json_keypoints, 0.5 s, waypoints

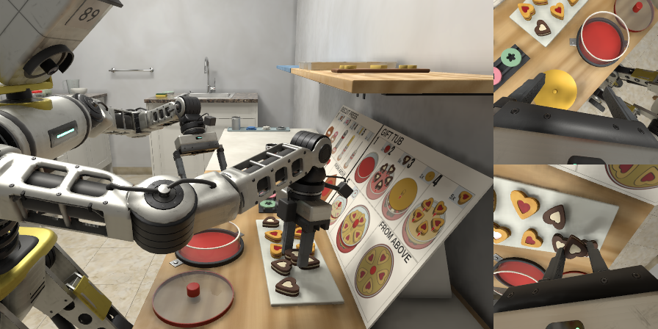R 555 -102 65, -11 -4 -99, 40 -91 0, 41. L 367 213 119, 23 -45 -87, -89 -45 0, 110. Base. Camera 424 -673 424, 6 95 -29, 100 -7 0
{"right": {"points": [568.2, -96.3, 184.0, 543.0, -73.6, 65.0, 567.7, -129.5, 64.7]}, "left": {"points": [340.4, 266.9, 223.3, 309.5, 183.9, 119.5, 425.5, 242.5, 119.4]}, "base": [0.0, 0.0, 0.000]}

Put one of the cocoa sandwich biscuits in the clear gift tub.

{"right": {"points": [395.1, 3.8, 183.7, 368.0, 22.0, 64.6, 396.3, -28.6, 64.5]}, "left": {"points": [340.3, 266.9, 223.4, 309.4, 184.0, 119.5, 425.4, 242.6, 119.5]}, "base": [-0.1, 0.0, 0.000]}
